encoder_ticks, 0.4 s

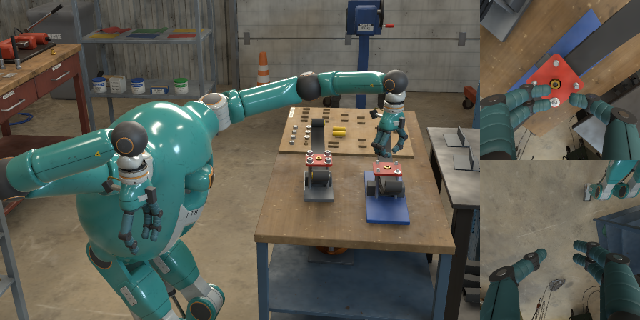R joints 115 136 -63 122 121 -108 -71, 267 -460 233, 0 0 -100, 0 100 0, 40, tips 0 -29 145, 12 28 146, -12 28 146. L joints 114 66 -70 58 -86 101 78, 633 356 149, 0 1 -100, 50 87 1, 24, tips 0 21 130, 12 -20 131, -12 -20 131. Torso joints 384. Base. Camera 916 -1311 886, -40 82 -41, 91 42 -4
3354,3593,1332,3437,3425,822,1244,40,0,-29,145,12,28,146,-12,28,146,3350,2803,1246,2710,1069,3201,2941,24,0,21,130,12,-20,131,-12,-20,131,384,0,0,2048

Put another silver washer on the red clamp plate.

3354,3593,1333,3438,3425,822,1245,41,0,-29,145,12,28,146,-12,27,146,3335,3009,1286,2895,1122,3254,2937,24,0,21,130,12,-20,131,-12,-20,131,384,0,0,2048
